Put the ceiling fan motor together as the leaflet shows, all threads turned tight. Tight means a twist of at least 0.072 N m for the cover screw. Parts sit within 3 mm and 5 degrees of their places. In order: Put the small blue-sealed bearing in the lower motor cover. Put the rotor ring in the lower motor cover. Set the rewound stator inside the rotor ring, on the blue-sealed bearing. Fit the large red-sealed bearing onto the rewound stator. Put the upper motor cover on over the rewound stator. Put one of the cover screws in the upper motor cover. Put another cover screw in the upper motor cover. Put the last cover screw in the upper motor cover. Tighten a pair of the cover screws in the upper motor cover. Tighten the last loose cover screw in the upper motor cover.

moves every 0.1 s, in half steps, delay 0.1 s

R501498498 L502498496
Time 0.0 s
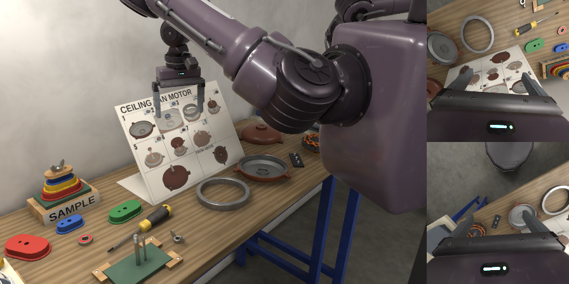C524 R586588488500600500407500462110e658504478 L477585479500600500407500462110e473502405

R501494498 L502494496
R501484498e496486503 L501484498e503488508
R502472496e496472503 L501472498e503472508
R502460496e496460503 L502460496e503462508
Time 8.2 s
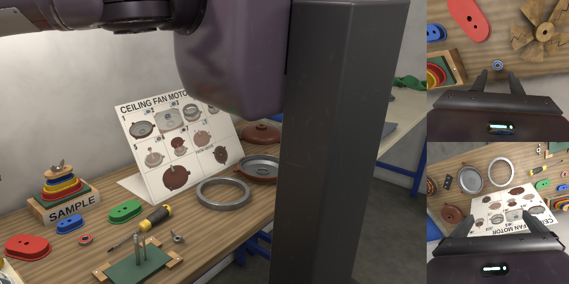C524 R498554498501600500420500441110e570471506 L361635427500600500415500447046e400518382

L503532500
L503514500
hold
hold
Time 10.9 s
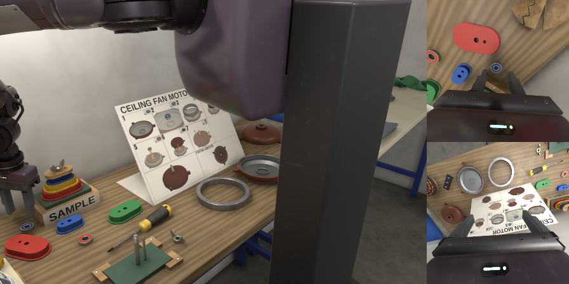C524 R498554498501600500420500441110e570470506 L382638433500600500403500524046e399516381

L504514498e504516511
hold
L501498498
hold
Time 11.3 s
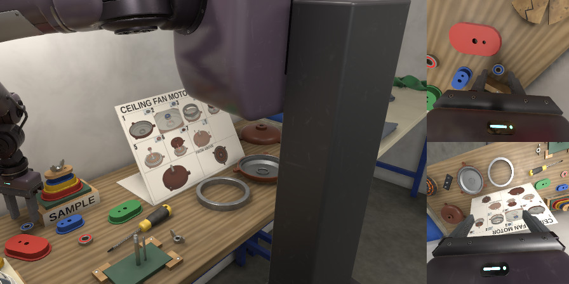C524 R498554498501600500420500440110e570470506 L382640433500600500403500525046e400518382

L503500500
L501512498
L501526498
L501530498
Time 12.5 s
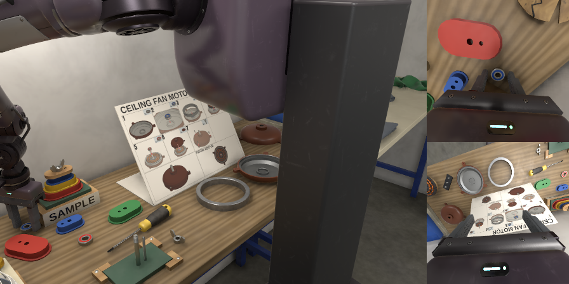C524 R498554498501600500420500441110e570470506 L382647433500600500403500524031e401522385

L501498498500500500468
hold
hold
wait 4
L504480498
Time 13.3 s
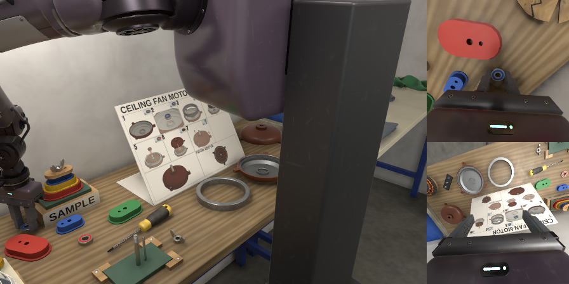C524 R498554498501600500420500441110e570470506 L381647433500600500403500524030e401522385

L504456498
L506424500
L517400501
L545396506e490446471
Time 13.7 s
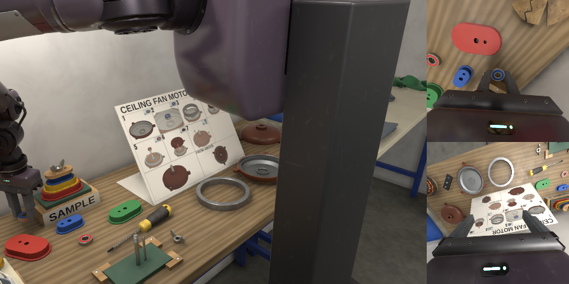C524 R498554498501600500420500440110e570470506 L383632434500600500403500524030e399514377

L575408511
L599432516
L614456518
L621474521
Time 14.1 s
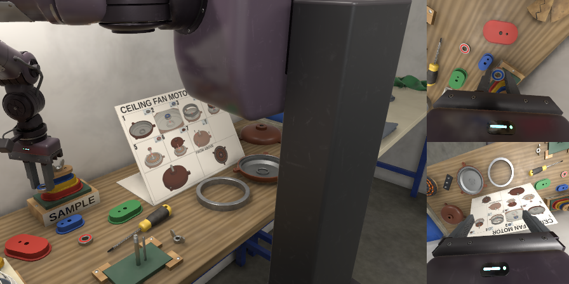C524 R498554498501600500420500441110e570470506 L402617437500600500403500524030e398508374

L624484521e502502544
L624494518e505504556
L618506519e510516566
L595528515e512526563
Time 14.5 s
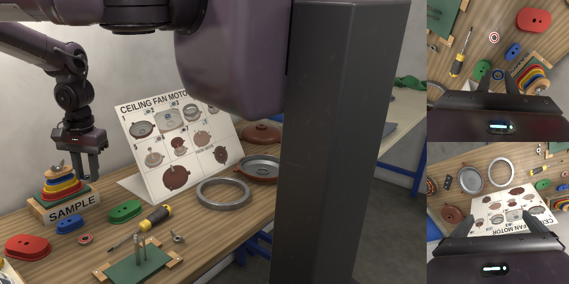C524 R498554498501600500420500441110e570470506 L429615441500600500403500524030e399509384

L565546510
L533544504
L510532498
L501514496
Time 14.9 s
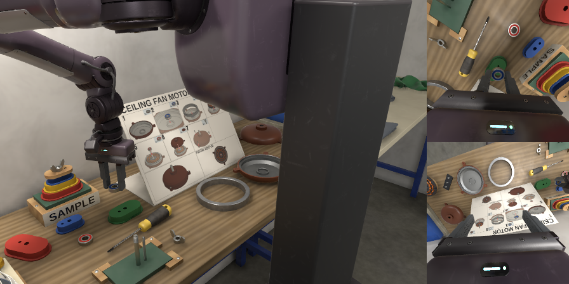C524 R498554499500600500420500441110e570470506 L438624443500600500403500524030e401515392

hold
L501498498
hold
hold
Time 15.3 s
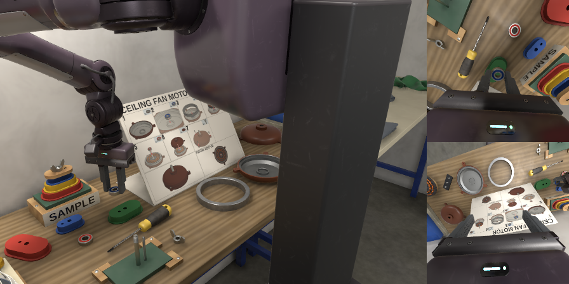C524 R498554498501600500420500440110e570470506 L438625443500600500403500524030e401515392

L501500498
hold
L500502497
hold
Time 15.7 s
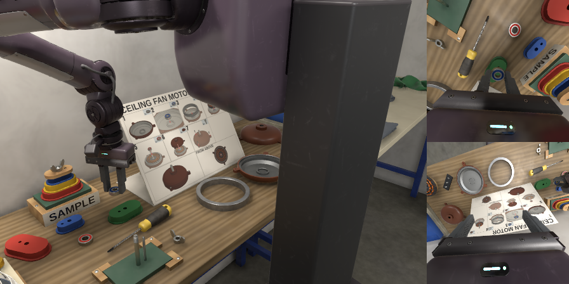C524 R498554498501600500420500441110e570470506 L437625443500600500403500524030e401516392

hold
hold
B500498501
B498491503
B495481505
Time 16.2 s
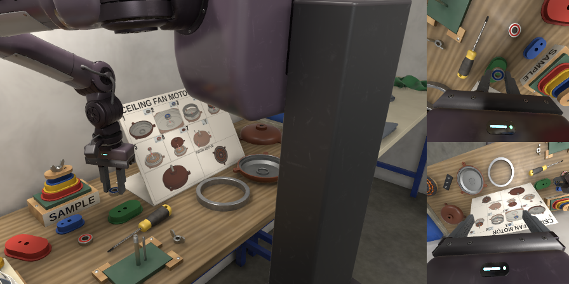C524 R498554498501600500420501440110e571470507 L438625443500600500403500524030e403516392

B492471507
B491462509
B489455512
B487449514
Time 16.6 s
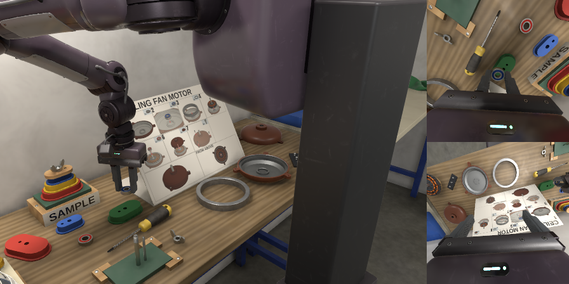C524 R506554502501600500421501439110e580471512 L447625445500600500402500522030e413516394

B486444515
B486441515
B486440516
B486440516
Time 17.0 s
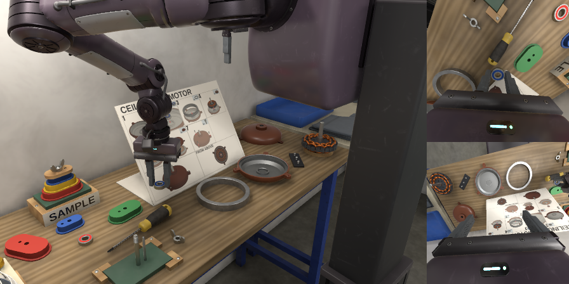C524 R527554512501600500424501435110e601470527 L471625452500600500401500517030e442516400

B486442515
B487446514
B488451513
B490458511
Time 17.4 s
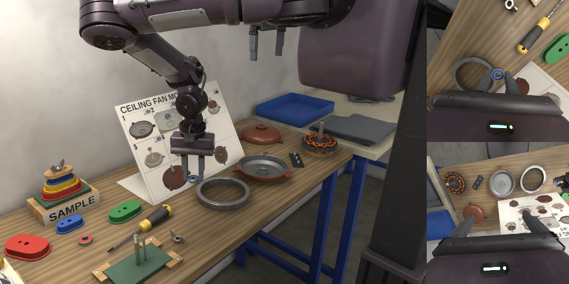C524 R546554523500600500427500431110e618470540 L492625460500600500401500512030e464516406

B492466509
B494475507
B496484504
hold
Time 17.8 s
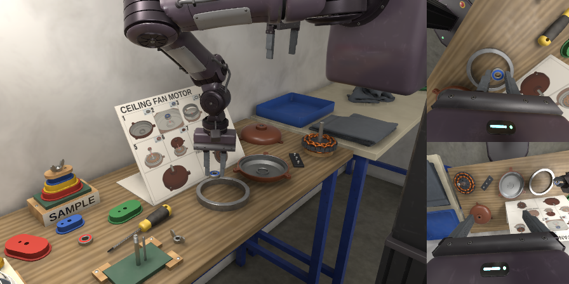C524 R555554529500600500429500430110e624470546 L503625465500600500400500510030e474516409

hold
hold
hold
hold
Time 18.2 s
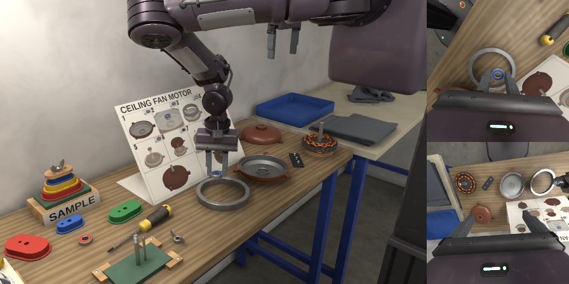C524 R555554528501600500429501430110e626470547 L503625465500600500400500509030e475516409

hold
R510476502e506482492 L506478500
R517462507500500500489e521464481 L504456502
R543492521e546476486 L519442518500496500500
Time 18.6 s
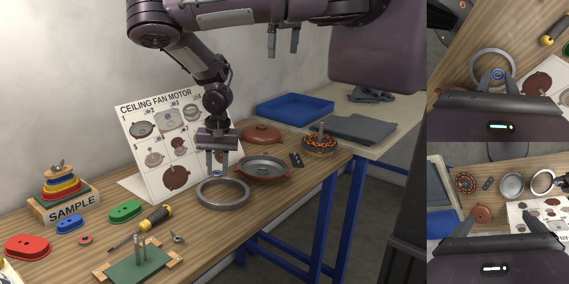C524 R556551530500600500429500430110e628467545 L504622465500600500400500510030e475513408

R570538534501500501480e566512503 L539442538500492500500
R582568545e573542516 L560474559499490501500
R583584549499500501471e564554515 L572514575499488501500
R582590548 L577534581500488500500
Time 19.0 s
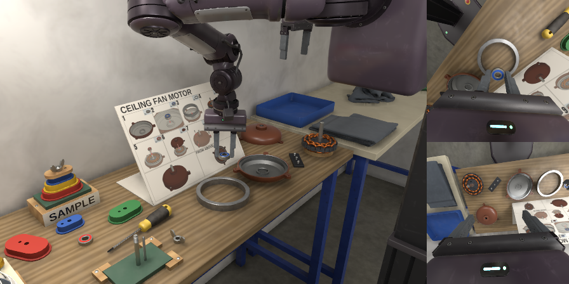C524 R570560537500600500429500430096e644473546 L513615475500600500400500503030e478514423

R577588542500500500483 L575538578500488500500
R574584536e564572502 L573538574501488499500
R574584536501500499492e562584498 L572536572503488500500
R574586536e563582490 L571536571501488501500
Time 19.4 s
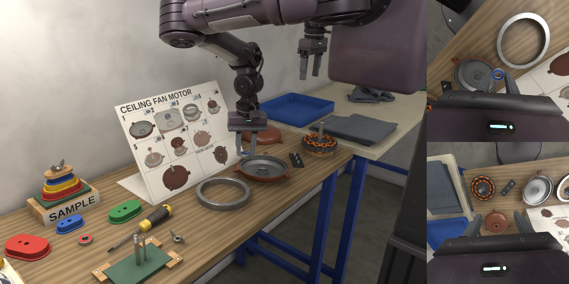C524 R585578546499600499429499430072e656485547 L527622491500600499400500495030e486521439

R570590537503500500497e555574484 L568542568501488501500
R555594529e530556489 L551552551501490499500
R536592519e507536499 L531560532501494499500
R515570508e493522507 L511552512
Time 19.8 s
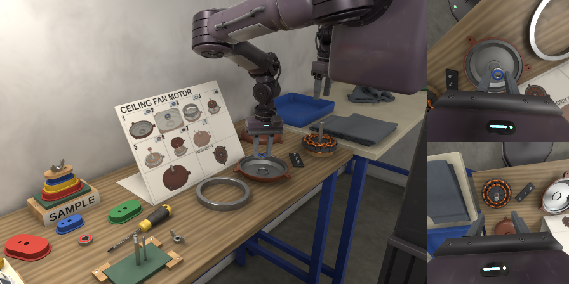C524 R602601555500600500429500429061e668503544 L543634506500600499401500486030e504532454

R501542499e490514506 L500534500e514514504
R499516496e493508504 L499516496e512504505
hold
R503498497
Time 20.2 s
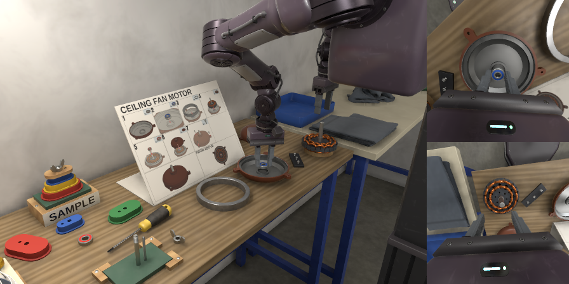C524 R602609555500600500429500429061e667505544 L543641507500600500401500485030e506534455

hold
L499498499
hold
R496496496
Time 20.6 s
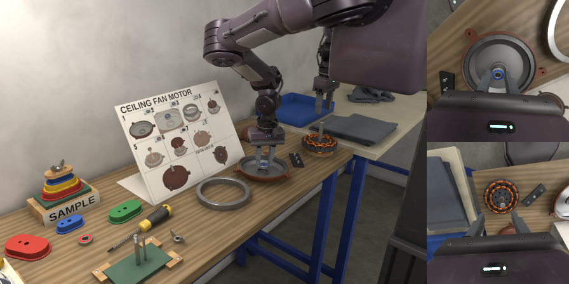C524 R603610556500600500429500429061e667505544 L544641508500600500401500486030e506534455

R496496493
hold
hold
hold
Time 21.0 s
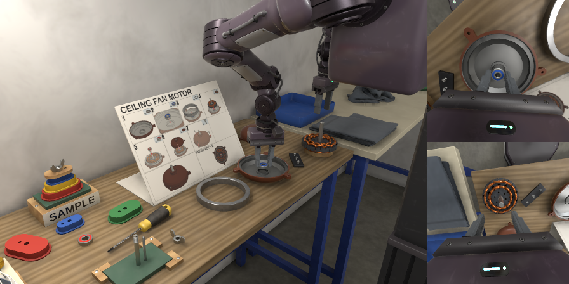C524 R602609555500600500429500429061e667505544 L543641507500600500401500486030e506534455

hold
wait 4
L499506496
L496514493
L498518494
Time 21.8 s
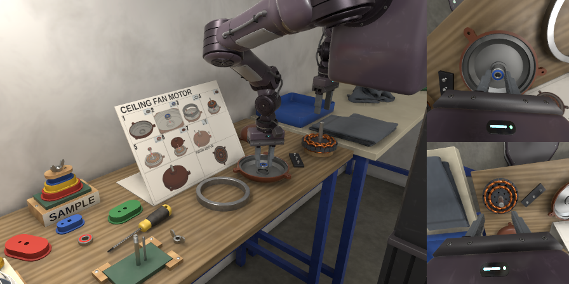C524 R602609555500600500429500429061e667505544 L543642507500600500401500486030e507535455

L499516496
L502512496
L500512497
L500512497
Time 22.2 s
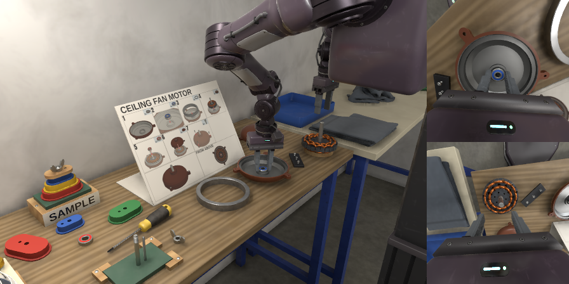C524 R602609555500600500429500429061e667505544 L543644507500600500401500486030e507536455

R499498499
hold
hold
L499504496
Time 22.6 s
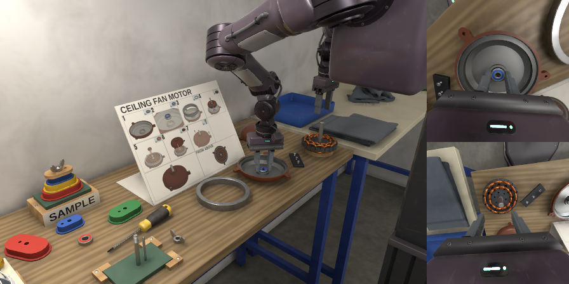C524 R602609555500600500429500429061e667505545 L543645507500600500401500486030e508536455

L499498496500500500510
L499498496500500500509
hold
hold
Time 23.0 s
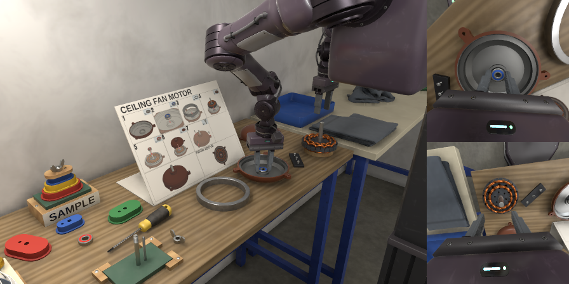C524 R602609555500600500429500429061e667505544 L543645507500600500401500486031e507536455

hold
hold
L501496499
L501488499
L500482497
